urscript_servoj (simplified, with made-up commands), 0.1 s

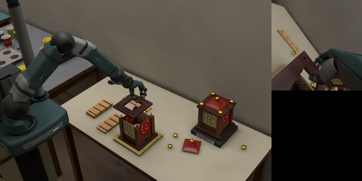R joints -78 44 100 -3 -19, 191 608 223, 21 2 -98, -5 100 1, 31, tips 15 24 124, 24 70 125, 5 70 125. Torso joints 753. Base. Camera 1270 -422 1361, -59 55 -59, 72 70 -7
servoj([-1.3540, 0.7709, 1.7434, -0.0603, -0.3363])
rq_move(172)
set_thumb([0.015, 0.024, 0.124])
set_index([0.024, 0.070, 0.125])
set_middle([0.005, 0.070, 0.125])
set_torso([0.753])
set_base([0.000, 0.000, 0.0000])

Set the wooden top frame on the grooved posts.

servoj([-1.3041, 0.7709, 1.7569, -0.0778, -0.3521])
rq_move(211)
set_thumb([0.019, 0.061, 0.109])
set_index([0.021, 0.052, 0.120])
set_middle([0.005, 0.050, 0.117])
set_base([0.000, 0.000, -0.0001])
